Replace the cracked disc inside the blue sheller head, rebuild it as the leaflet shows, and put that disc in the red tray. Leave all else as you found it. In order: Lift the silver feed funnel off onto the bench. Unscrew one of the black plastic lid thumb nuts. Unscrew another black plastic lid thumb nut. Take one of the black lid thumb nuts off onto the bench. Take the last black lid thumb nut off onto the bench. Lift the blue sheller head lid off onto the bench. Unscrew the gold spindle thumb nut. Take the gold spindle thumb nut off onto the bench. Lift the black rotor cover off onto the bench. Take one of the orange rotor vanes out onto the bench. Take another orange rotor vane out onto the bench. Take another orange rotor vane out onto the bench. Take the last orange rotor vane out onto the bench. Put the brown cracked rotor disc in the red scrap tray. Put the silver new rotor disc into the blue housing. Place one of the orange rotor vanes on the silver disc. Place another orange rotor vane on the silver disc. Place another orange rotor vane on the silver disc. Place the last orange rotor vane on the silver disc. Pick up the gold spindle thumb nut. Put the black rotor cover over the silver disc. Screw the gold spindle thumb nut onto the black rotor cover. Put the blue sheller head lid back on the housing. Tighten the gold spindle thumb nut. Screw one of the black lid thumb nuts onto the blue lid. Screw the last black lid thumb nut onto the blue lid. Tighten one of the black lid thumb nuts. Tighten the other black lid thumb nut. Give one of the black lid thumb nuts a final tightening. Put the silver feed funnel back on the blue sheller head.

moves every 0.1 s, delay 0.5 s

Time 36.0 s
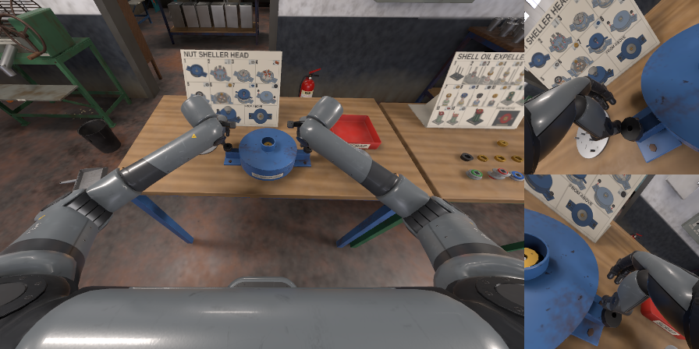C554 R539619376500600500505500600037t519525622i526578625m506578624r487540567e594591282 L460620378499600501495501400037t517475622i526422625m506422624r487460567e403586285 E500554

R497502524t495509500 L496501525t505489500
R480501516t497508500 L480501516t502487500
R471499504t500507500 L471500504t500490499
R474499490t502504500 L474500490500500500500t497495499
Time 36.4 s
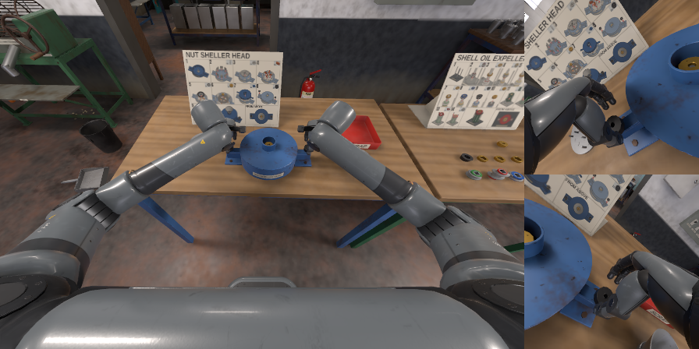C554 R547619375500600500506500600057t522505624i526578625m506578624r487540567e599591279 L469620377499600501494501400058t512496623i526422625m506422624r487460567e405588287 E500554

R482501479500500500500t503498501e502504495 L482501479t495501500e480500484
R497501475t502493501 L498501475t497506501e485502486
R514501477t501492501 L513500477t498507501
R524501487t499493501 L524500488t500506501
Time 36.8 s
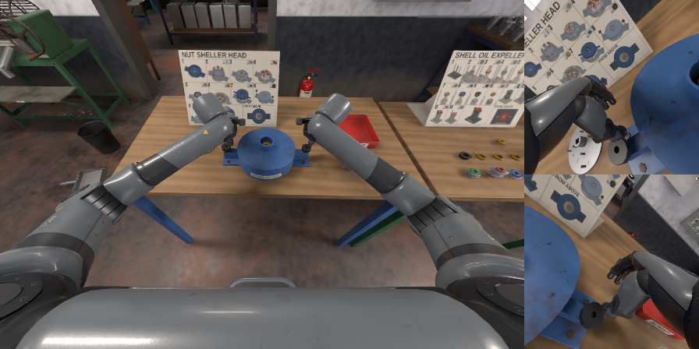C554 R544619382500600500506500600045t513517623i526578625m506578624r487540567e594590282 L465620384499600501494501400045t522483624i526422625m506422624r487460567e407587289 E500554

R529501499t497496500 L528500500t502503500
R524501512t497502500 L523500514t503498500
R513502521t498505499 L512501523t503493500
R496501523t500504500 L496501523t501493500
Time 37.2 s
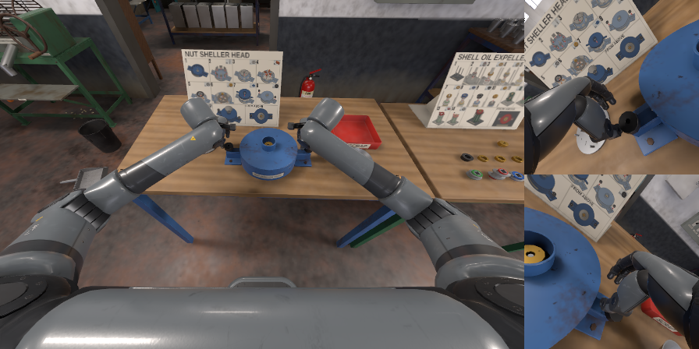C554 R540618375500600500505500600043t519519624i526578625m506578624r487540567e595591282 L461620377499600502495502400043t515482623i526422625m506422624r487460567e402586285 E500554

R483500518t501503500 L483500517t500495500
R476498506 L475499506t498497500
R474499494 L475500495
R481501482t503496500 L483501484t497503500
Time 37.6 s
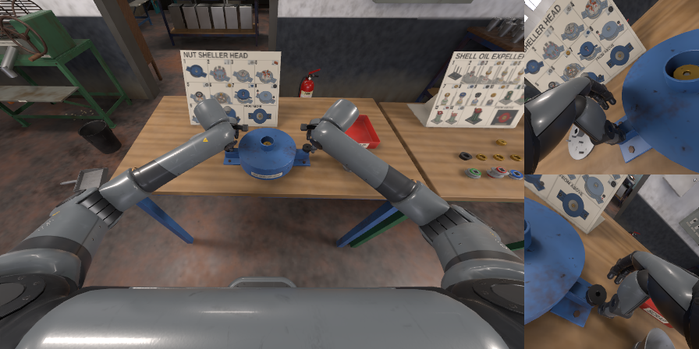C554 R548618376500600500506500600050t516511624i526578625m506578624r487540567e598590278 L469619378499600501494501400051t517490624i526422625m506422624r487460567e405588288 E500554

R493501474t502492500 L494500475t498506500
R509500470t500492500 L508499470t500507500e489503487
R519499471 L517498472t501506500
R515499482t498497500 L515499483t502503500
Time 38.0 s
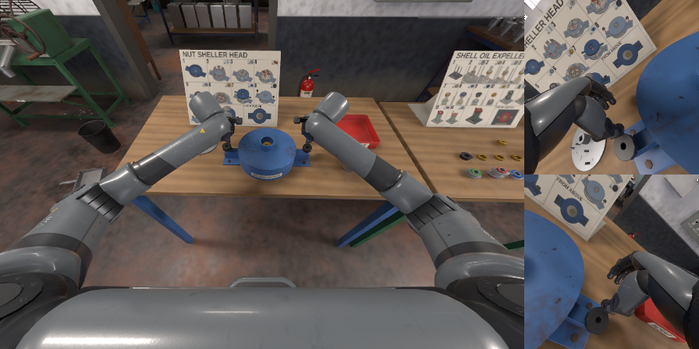C554 R542618382500600500505500600041t515521623i526578625m506578624r487540567e593589283 L463619384499600501495501400041t518479623i526422625m506422624r487460567e406586289 E500554

R505500494t498501500 Lt501500500
Rt499502500 L500501500
R498501501 L498501500t500498500
R499500500t500503500i500497500m500498500 Lt500497500i500503500m500503500
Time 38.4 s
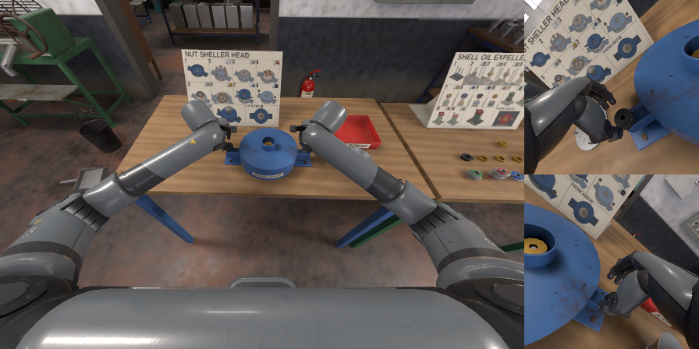C554 R542618372500600500506500600048t519514624i526578625m506578624r487540567e596592280 L462619374499600502494502400047t515485623i526422625m506422624r487460567e401587284 E500554

Rt500508500i499492500m500492500 Lt500491500i499508500m500508500
Rt500512500i499488500m500489500 Lt500488500i499512500m500512500
Rt500512500i499488500m500489500 Lt500489500i499512500m500512500
Rt500511500i499488500m500489500 Lt500497500i499512500m500512500
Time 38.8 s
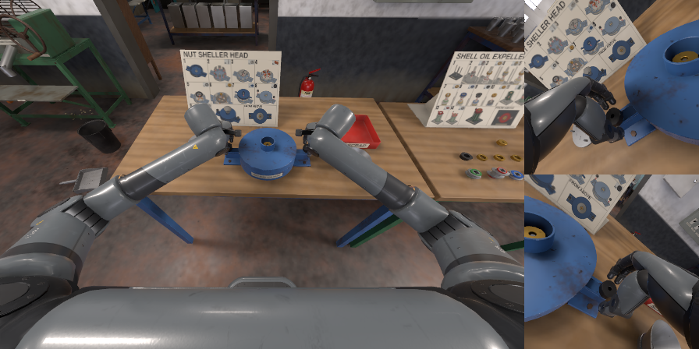C554 R544618368500600500506500600048t517514624i526578625m506578624r487540567e599592275 L465619371499600501494501400048t517486623i526422625m506422624r487460567e401588282 E500554

Rt501504499i500497499m500500499 Lt501494499i500502499m500501499r500500499
Rt502515496i499492497m500496498r500500498 Lt502482495i500506497m500504496r500500497
Rt503526491i499488495m500492495r500500497 Lt503471491i499510496m500508495
R500500499500498500500t503527491i499485495m500490496 L500500500500498499500i499512496m500510495r500500497
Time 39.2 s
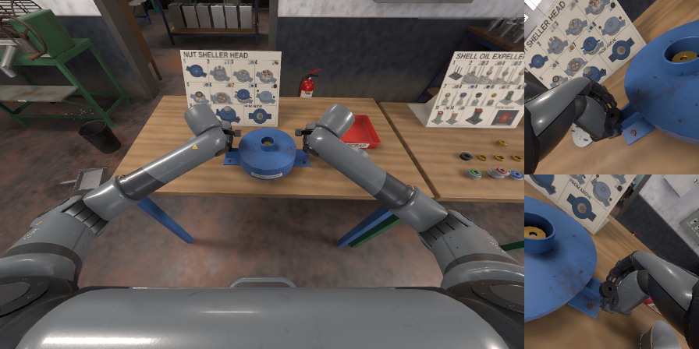C554 R543618369500600500506500600031t517522624i526569625m506569624r487540567e599592276 L464619371499600501494501400030t517478624i525431625m506431625r487460567e400588283 E500554

R500499500500487500500t503525492i499483495m500488496r500500497 L500499501500486499500t503472491i499516495m500513495r500500497
R500499501500474500500t502518495i499485496m500491497r500500497e516486496 L500498501500474500500r500500497
R500499500500468500500t503520494m500490497r500500497 L500498501501469500500r500500497
R500497500500470501500t503523493i499484496m500489497r500500497 L500497501501470500500m500512496r500500497
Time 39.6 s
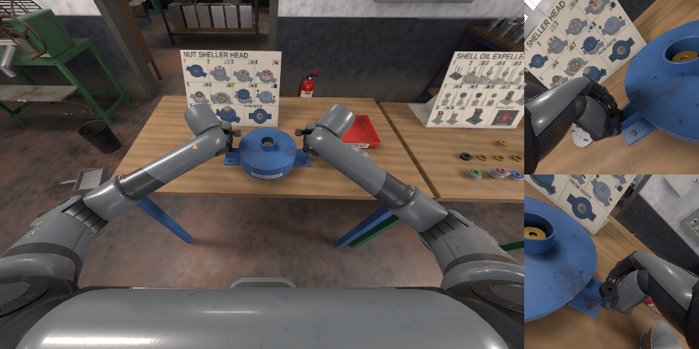C554 R543618369500600500506500600027t517524624i525569625m506567624r487540566e599592276 L464619371499600501494501400027t517477623i525433625m506433624r487460565e400588283 E500554

R500493500500481501500t503526492i499482495m500488496r500500497 L500493500500480500500
R500488499t503528491m500487495 L500489500r500499497
R499485499t503525492i499483495m500489495r500501498 L500486500
R500485500t503520495i499486496m500492497 L500486500
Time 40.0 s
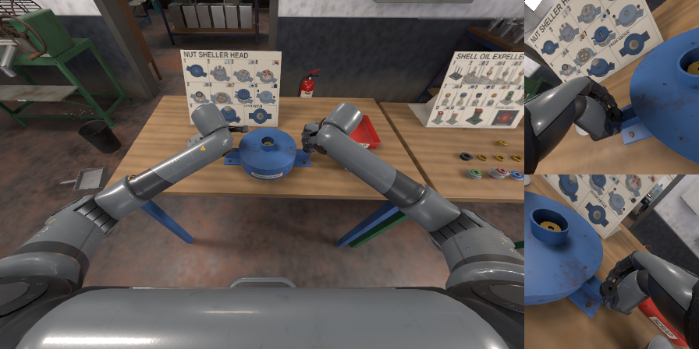C554 R543618369500600500480500598026t516525623i525568625m506566624r487540562e602589275 L464619371500600501520501402026t517476623i525433624m506434624r487460561e404590284 E500554

R501491500r500501499 L500490500r500499499
Rr500501499 L500496500500500501500
Rr500501499
hold
